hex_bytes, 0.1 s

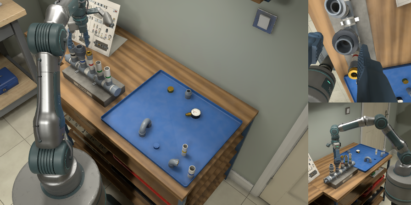R -325 969 1152, 0 100 0, 95 0 31, 65. Base. Camera 1209, 1 78 63, 100 -1 0

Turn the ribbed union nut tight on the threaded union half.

8427FA8017FD8065C946D800800800
